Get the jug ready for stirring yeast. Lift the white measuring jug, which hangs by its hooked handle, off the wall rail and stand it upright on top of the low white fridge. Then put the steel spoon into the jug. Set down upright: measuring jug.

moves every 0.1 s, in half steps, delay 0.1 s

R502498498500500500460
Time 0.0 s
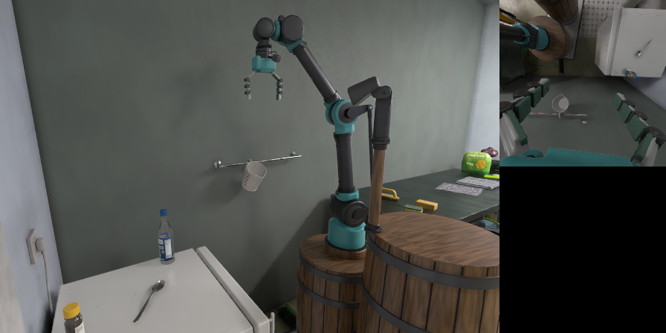C512 R518487519500600500406500466116

R501504504502500500460
R499516514504498501460
R497536532507498504500
R493556552513498505500
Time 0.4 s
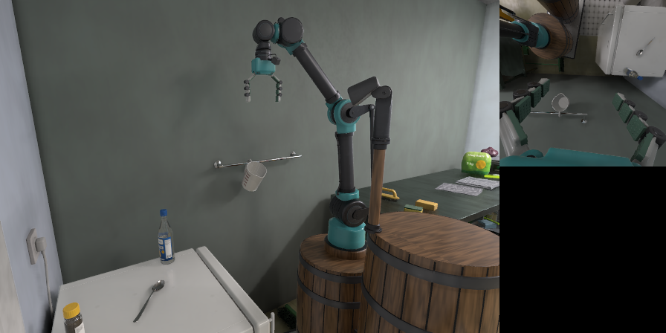C512 R517492523499600503406500465113

R490570565515496505460
R487576569517496508460
R487576571519496508460
R487576571519494506462
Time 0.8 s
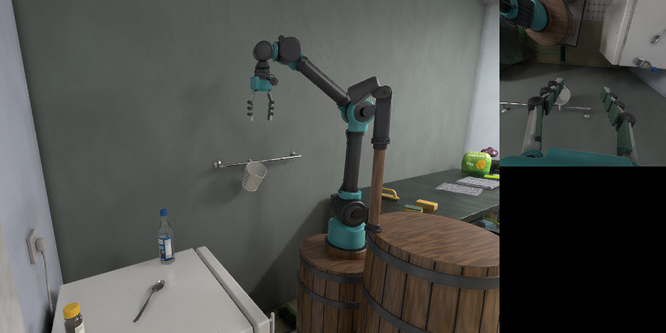C512 R515506535495599513407500462067

R487578571519494506500
R487578571519496508500
R487578571519496508500
R485578570519496506500
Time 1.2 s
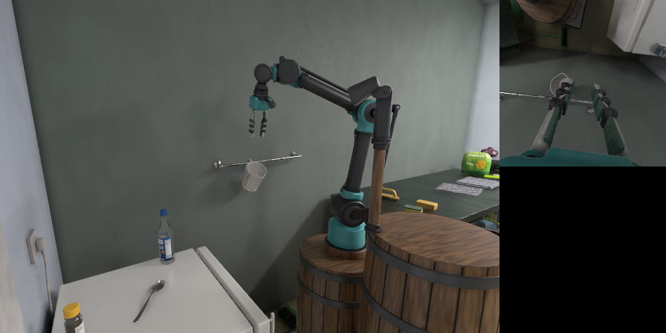C512 R511526553489596527409501459036

R485578570519496506500
R484578572519494506500
R487578571519494506500
R485576570519496506500
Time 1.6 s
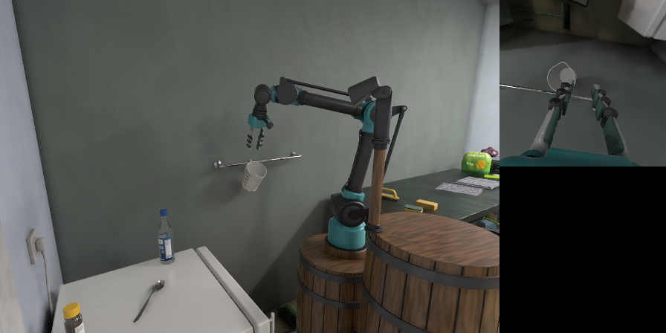C512 R508544568484591539410503456036

R485576570519496508500
R486574566517496506500
R487564559515496505500
R489552549513496505500
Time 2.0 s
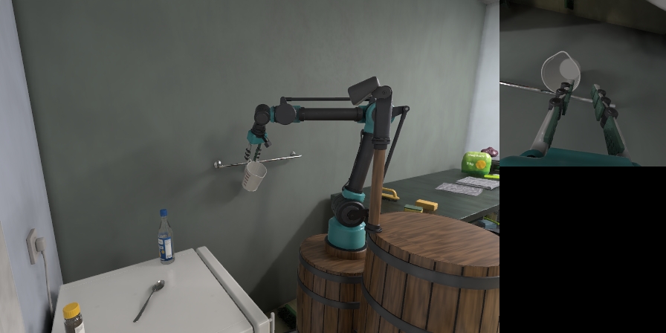C512 R505560583479585549411505454036

R492536535509496504500
R495522522505498503500
R498510510504500501500
hold
